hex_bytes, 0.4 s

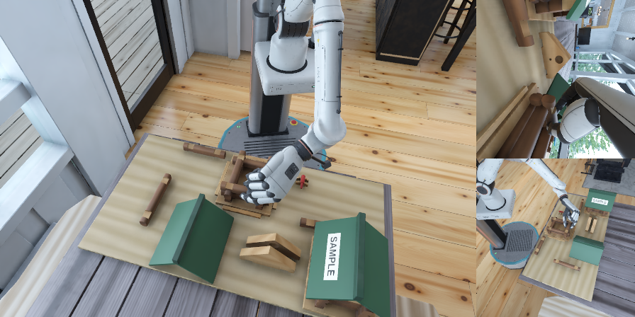R 28 792 527, -76 62 20, -27 -2 -96, 9, tips 21 45 176, 22 87 178, 9 64 89, -14 60 80, -31 59 72. Base. Camera 872, 0 77 64, 100 0 0

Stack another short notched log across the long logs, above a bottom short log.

7FB7FF7FD7E87E47F2D7C7FF78A8027F28838038017F384E8087F78358037DF82D800800800
